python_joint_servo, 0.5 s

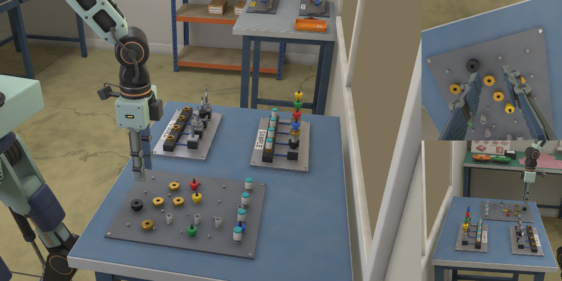R joints 24 32 33 120 -28 36 21, 445 32 87, 1 1 -100, -13 99 1, 37. Torso joints 398. Base. Camera 863 -750 673, -27 82 -51, 95 31 0
arm.servo_j([0.414, 0.554, 0.575, 2.089, -0.493, 0.626, 0.370])
arm.gripper.move(0.037)
torso.move(0.398)
base.move(0.000, 0.000, 0.000)

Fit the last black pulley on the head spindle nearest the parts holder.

arm.servo_j([0.465, 0.601, 0.524, 2.106, -0.549, 0.564, 0.327])
